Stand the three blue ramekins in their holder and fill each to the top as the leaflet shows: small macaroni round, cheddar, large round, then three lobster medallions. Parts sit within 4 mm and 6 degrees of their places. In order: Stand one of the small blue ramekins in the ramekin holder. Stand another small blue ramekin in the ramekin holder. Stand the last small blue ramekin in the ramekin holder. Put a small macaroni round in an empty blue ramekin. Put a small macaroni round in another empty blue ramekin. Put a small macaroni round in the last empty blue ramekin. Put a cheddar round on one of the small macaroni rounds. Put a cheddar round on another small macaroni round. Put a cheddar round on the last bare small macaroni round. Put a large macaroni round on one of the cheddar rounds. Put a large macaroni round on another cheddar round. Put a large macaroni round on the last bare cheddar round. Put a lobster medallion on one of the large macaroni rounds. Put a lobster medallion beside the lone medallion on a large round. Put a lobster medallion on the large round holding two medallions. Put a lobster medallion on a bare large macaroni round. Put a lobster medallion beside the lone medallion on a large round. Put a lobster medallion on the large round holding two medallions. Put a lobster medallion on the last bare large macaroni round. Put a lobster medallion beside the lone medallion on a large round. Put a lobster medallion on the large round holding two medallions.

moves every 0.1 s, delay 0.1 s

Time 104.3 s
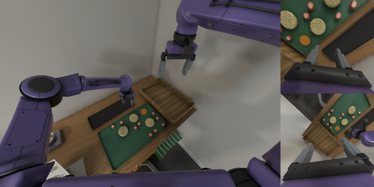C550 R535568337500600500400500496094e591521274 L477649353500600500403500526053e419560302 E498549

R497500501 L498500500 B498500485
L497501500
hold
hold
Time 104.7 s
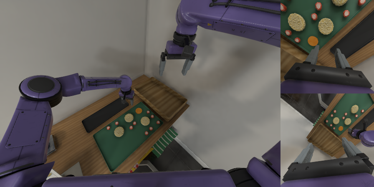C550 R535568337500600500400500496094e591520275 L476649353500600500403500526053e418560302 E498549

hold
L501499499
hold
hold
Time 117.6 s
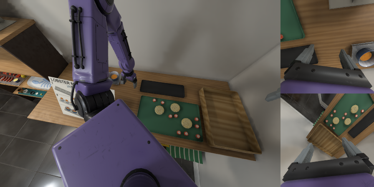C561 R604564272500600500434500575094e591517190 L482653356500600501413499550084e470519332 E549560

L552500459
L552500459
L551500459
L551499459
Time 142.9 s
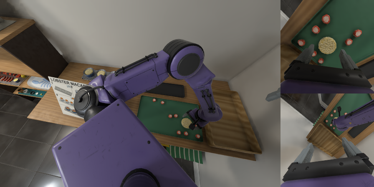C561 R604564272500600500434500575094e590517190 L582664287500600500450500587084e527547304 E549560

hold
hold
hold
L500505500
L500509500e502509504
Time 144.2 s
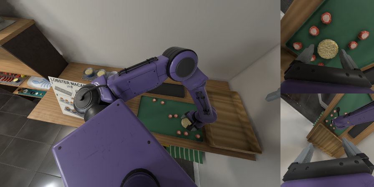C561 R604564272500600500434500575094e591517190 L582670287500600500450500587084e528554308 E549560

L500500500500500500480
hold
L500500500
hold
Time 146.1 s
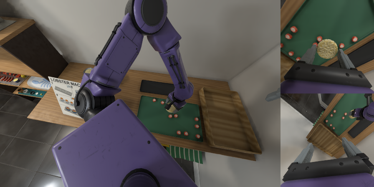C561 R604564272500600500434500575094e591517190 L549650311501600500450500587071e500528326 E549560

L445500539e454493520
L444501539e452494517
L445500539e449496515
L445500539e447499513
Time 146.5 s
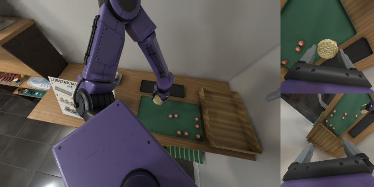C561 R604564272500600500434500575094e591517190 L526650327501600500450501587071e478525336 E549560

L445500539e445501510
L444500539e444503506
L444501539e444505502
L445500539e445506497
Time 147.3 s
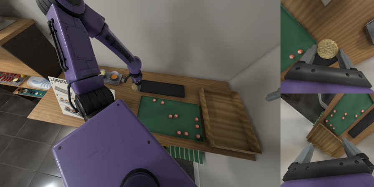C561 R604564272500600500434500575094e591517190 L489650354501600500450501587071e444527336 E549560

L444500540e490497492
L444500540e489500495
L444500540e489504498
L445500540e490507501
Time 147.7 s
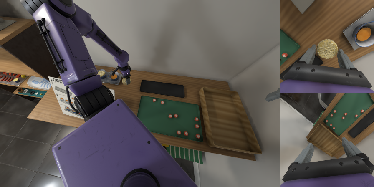C561 R604564272500600500434500575094e591517190 L466650370501600499450501587071e437526333 E549560

L446501538e491510504
L451503534e492512506
L458504529e495512508
L469507522e500511509
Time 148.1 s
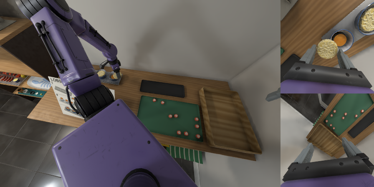C561 R604564272500600500434500575094e591517190 L447651384501600500450501587071e433530335 E549560

L479508515e503509509
L489506508e504506506
hold
hold
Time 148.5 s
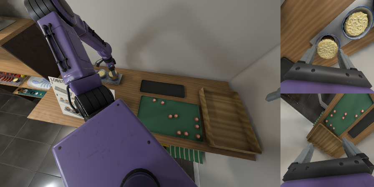C561 R604564272500600500434500575094e591517190 L440654389500600500450500587071e434533337 E549560

hold
hold
L500504500
L500508500e504504505
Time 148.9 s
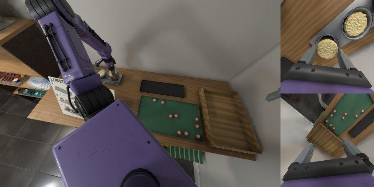C561 R604564272500600500434500575094e591517190 L440654389500600500450500587071e434533338 E549560

L500512500e506506507
L500512500e506506508
L501511500e505506507
L500508499e505504505
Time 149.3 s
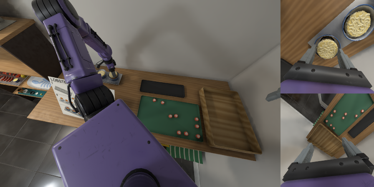C561 R604564272500600500434500575094e591517190 L440658389500600500450500587071e436536340 E549560

L500506499e506503504
L500503500500500500510e505501503
L500501500500500500506
hold
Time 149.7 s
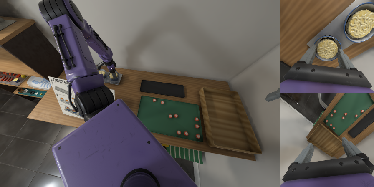C561 R604564272500600500434500575094e591517190 L440661389500600500450500587081e438536341 E549560

hold
hold
hold
L503492498
L509484494e511485494
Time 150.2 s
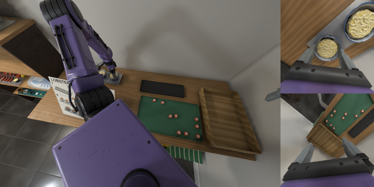C561 R604565272500600500434500575094e591517190 L440660389500600500450500587077e438536341 E549560

L522481485500497500500e524477492
L536484476500494500500
L547489469500491500500
L553493465500489500487
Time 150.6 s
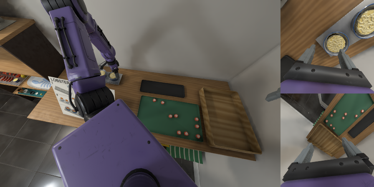C561 R604564272500600500434500575094e591517190 L451654381500600501445500583077e449527338 E549560

L555497464499487500500
L555499463499487500474
L555500463499487500500
L555499463500487499487
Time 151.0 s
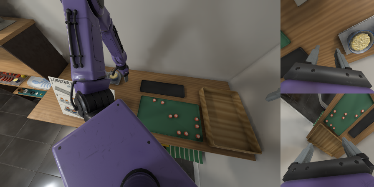C561 R604564272500600500434500575094e591517190 L472653368499600500432499573051e466521334 E549560

L556499463500486499500
L556499463500486499500
L556500463499487499500
L556500464499487499500
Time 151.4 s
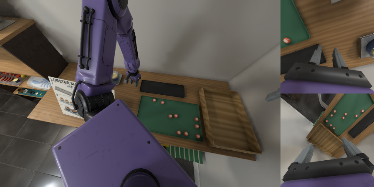C561 R604564272500600500434500575094e591517190 L492653354500600501420499560038e483519328 E549560

L556501464499487499500
L556502464500487499500
L556507464500487499500
L554511465500487499500
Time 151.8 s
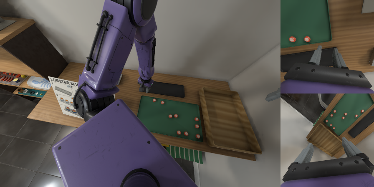C561 R604564272500600500434500575094e591517190 L510654342499600500412499548038e495519320 E549560

L546519470499489499500
L536525477499491499500
L523526487
L512523494
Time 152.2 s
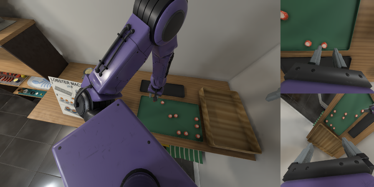C561 R604564273500600500434500575094e590517190 L526662332499600500406499535038e511527312 E549560

L504514498
L501506500
hold
hold
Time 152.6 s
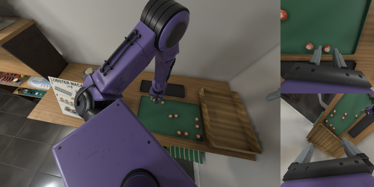C561 R604564272500600500434500575094e591517190 L527666331500600500406500535038e513530314 E549560

hold
L500505501
L500511501
L500515501
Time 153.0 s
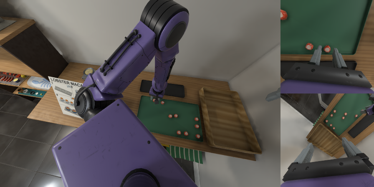C561 R604564272500600500434500575094e591517190 L527668331500600500406500535038e513532315 E549560

L500515500
L500513500
L500510500
hold
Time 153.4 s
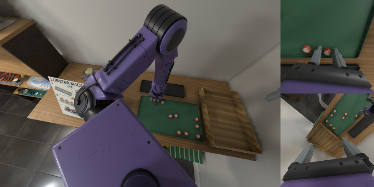C561 R604564272500600500434500575094e591517190 L527672331500600500406500535038e515535317 E549560

L500502500
L500501500
L500501500500500500481
L500500500
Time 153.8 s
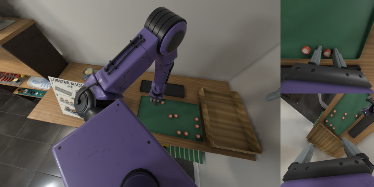C561 R604564272500600500434500575094e591517190 L528674331500600500406500535024e515537318 E549560

hold
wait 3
L500491500
L500480500
L496467501
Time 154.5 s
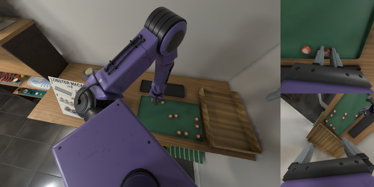C561 R604564272500600500434500575094e591517190 L527673331500600500406500535023e515536317 E549560

L490459504
L476458510
L462463517
L451473521
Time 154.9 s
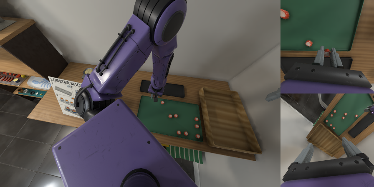C561 R604564273500600500434500575094e590517190 L522657334501600500406501535023e504521313 E549560

L445483524
L442492525
L441497525
L441500525
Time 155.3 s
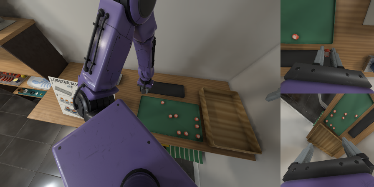C561 R604564272500600500434500575094e591517190 L505651341501600500406501535023e492516318 E549560

L441500525
L440501525
L440500526
L440501526
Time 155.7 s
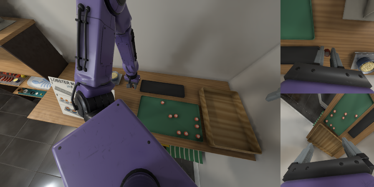C561 R604564272500600500434500575094e591517190 L483651350501600499406501535023e477516326 E549560

L440500526
L440501526
L440500525
L440501525
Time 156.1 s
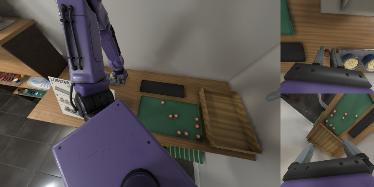C561 R604564272500600500434500575094e591517190 L462651360501600499406501535023e461517330 E549560

L440500526
L440500526e470512505
L440500526e477513507
L440500525e484516510
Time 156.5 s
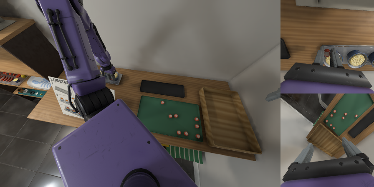C561 R604564272500600500434500575094e591517190 L440651369501600499406501535023e447521332 E549560

L441500525e488518513
L441500525e491521515
L441500526e492524517
L441500526e491528517
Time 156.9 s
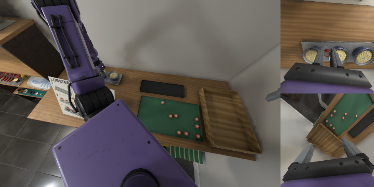C561 R604564272500600500434500575094e591517190 L418651379501600499406501535023e442528337 E549560

L442500526e484530514
L443501525e476532509
L444502524e472535506
L449504521e474537505
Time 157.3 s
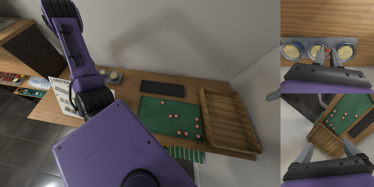C561 R604564272500600500434500575094e591517190 L394651389500600499406501535023e433542342 E549560

L456505518e479538506
L468507514e485532504
L479508510e489525502
L489506505
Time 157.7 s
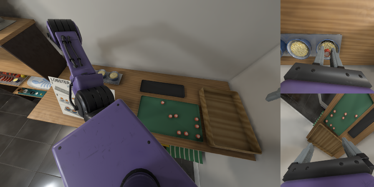C561 R604564272500600500434500575094e591517190 L380653395501600499406501535023e428553344 E549560

hold
hold
hold
hold
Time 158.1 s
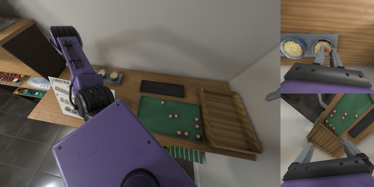C561 R604565272500600500434500575094e591517190 L377655397500600500406500535023e426556344 E549560

L500503500
L500506500
L500509500
L500510500
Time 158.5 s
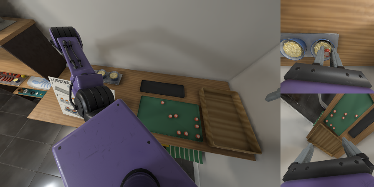C561 R604565272500600500434500575094e591517190 L377657397500600500406500535023e425558344 E549560

L500509500
L500508500
L500505500
L500503500500500500510
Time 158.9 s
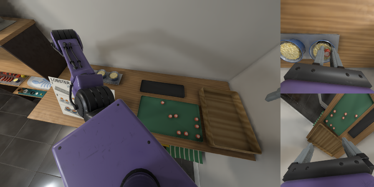C561 R604565272500600500434500575094e591517190 L377660397500600500406500535023e424560344 E549560

L500501500500500500507
hold
hold
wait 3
L502492499
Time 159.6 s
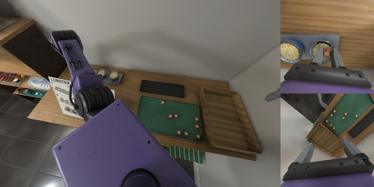C561 R604565272500600500434500575094e591517190 L377660397500600500406500535030e424560344 E549560

L506484497
L518482493
L532486487
L546491481500501500500
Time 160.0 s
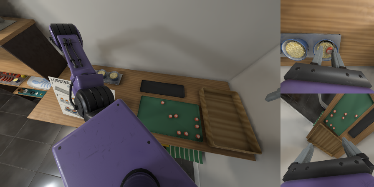C561 R604564272500600500434500575094e591517190 L381655395500600500406500535030e427555344 E549560

L554494477500502500503
L559497475
L559498474500502499505
L560499475499502499500
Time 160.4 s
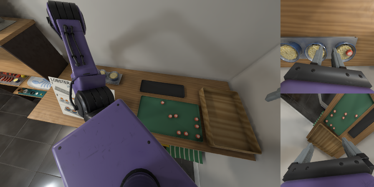C561 R604565272500600500434500575094e591517190 L400653387499600501407499536030e438540343 E549560

L556500477
L538501484
L518500492e500493494
L508500497500501499503e493496494
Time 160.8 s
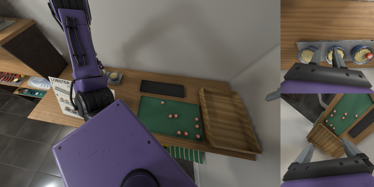C561 R604565272500600500434500575094e590517190 L418653380499600500407499538035e447530340 E549560

L521501492
L541501483500501500500
L555500477500502500500
L560499475
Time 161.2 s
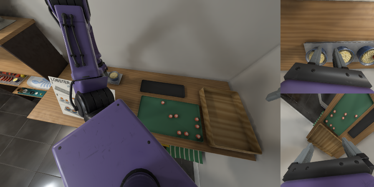C561 R604564272500600500434500575094e591517190 L428653376500600500408500539038e450527338 E549560

L560499475500502500500
L559499475
L558500475499502500500
L558500476499502499500
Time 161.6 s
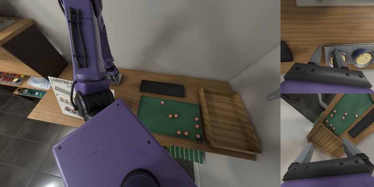C561 R604564272500600500434500575094e591517190 L453653365499600501409499541038e465521334 E549560

L559500476499502499500
L559500475500502499500
L559500475
L559500475500502499500
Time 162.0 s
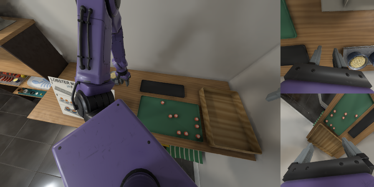C561 R604564272500600500434500575094e590517190 L472653357500600500410499543038e474519331 E549560

L559499476
L559500476499502499500
L559499476
L560499476500502499500
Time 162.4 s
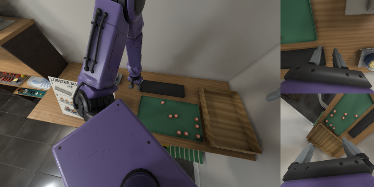C561 R604564272500600500434500575094e591517190 L494653348500600500411500545038e489518323 E549560

L560499477500502499500
L560500476500502499500
L560501476500502499500
L560503476
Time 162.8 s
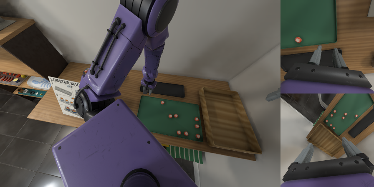C561 R604564272500600500434500575094e591517190 L515653339500600500412499547038e503520311 E549560

L559507477499502499500e526514477
L556512478499502499500e522517488
L547519482e518520500
L537525486500501499500e516522508
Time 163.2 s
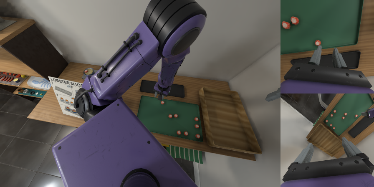C561 R604564273500600500434500575094e590517190 L536657330499600500413499549038e514525302 E549560

L523525493e511521513
L511521497e507517514
L504513500e503510510
Le501504506
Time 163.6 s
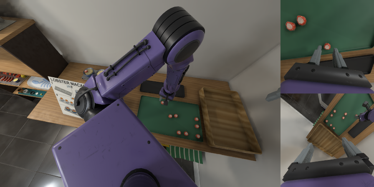C561 R604564272500600500434500575094e590517190 L544666327500600500413500550038e519534305 E549560

hold
hold
hold
L500505500
L500511500
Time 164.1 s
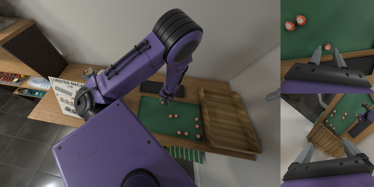C561 R604564273500600500434500575094e591517190 L544666327500600500413500550038e519534306 E549560

L500515500
L500515500
L500513500
L500510500
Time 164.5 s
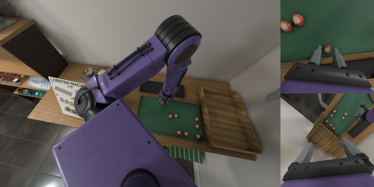C561 R604564272500600500434500575094e591517190 L544671327500600500413500550038e521538307 E549560

hold
L499502500
hold
hold
